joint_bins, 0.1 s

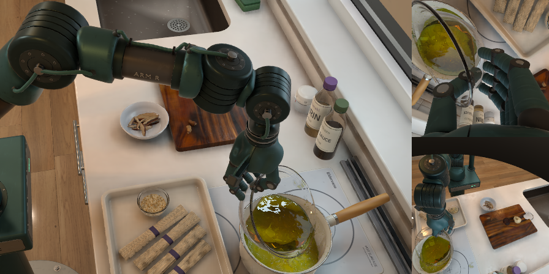R joints 20 36 69 2 75 -157, 634 -233 183, 1 -1 -100, -71 71 -2, 1, tips 0 -9 143, 35 5 145, 12 10 146, -12 10 146, -35 3 145. Camera 357 -766 999, 20 62 -76, 97 -24 6

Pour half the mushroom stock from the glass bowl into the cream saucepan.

128 128 128 128 128 128 0 128 128 128 128 128 128 128 128 128 128 128 128 128 128 128
